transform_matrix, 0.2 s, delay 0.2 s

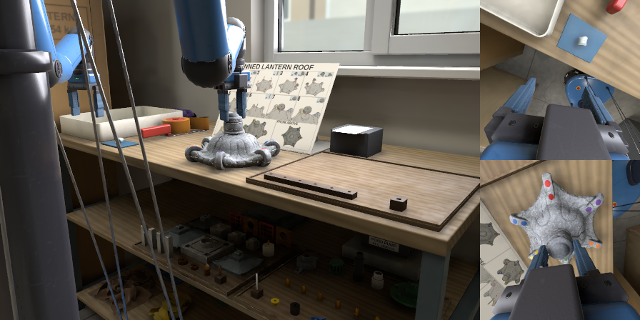R 505 -76 130, 0 0 -100, -93 37 0, 52. L 438 414 121, 0 0 -100, 0 -100 0, 94. Base. Camera -498 -594 296, 87 43 -25, 44 -90 -1
right matrix: -0.370 -0.929 0.002 0.505 -0.929 0.370 0.000 -0.076 -0.001 -0.002 -1.000 0.130; gripper: 0.052
left matrix: 1.000 0.001 0.001 0.438 0.001 -1.000 0.000 0.414 0.001 0.000 -1.000 0.121; gripper: 0.094
base: 0.000 0.000 0.000

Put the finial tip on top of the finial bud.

right matrix: -0.371 -0.929 0.003 0.506 -0.929 0.371 0.001 -0.075 -0.001 -0.002 -1.000 0.124; gripper: 0.068
left matrix: 1.000 0.001 0.001 0.438 0.001 -1.000 0.000 0.414 0.001 0.000 -1.000 0.120
